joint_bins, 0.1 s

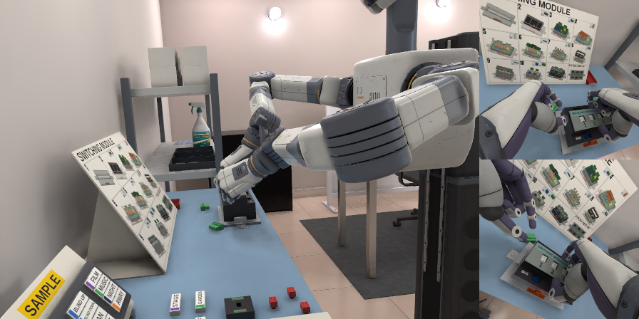R joints 103 46 -118 131 -132 70 -84, 467 -148 73, -3 -1 -100, 100 0 -3, 26, tips 16 19 107, 16 75 107, 7 45 62, -10 42 56, -22 42 51. L joints 80 38 -99 123 27 -49 132, 486 -43 106, -1 -75 -67, -99 -7 9, 11, tips 14 -29 125, 15 -65 125, 7 -44 74, -10 -41 66, -21 -40 59. Torso joints 635. Base. Camera 560 860 351, -11 -98 -18, -99 12 -6

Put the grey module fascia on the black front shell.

127 128 128 128 127 128 128 28 128 128 128 128 128 128 128 128 128 128 128 128 128 128 128 128 128 128 128 128 128 128 28 128 128 128 128 128 128 128 128 128 128 128 128 128 128 128 128 128 128 128
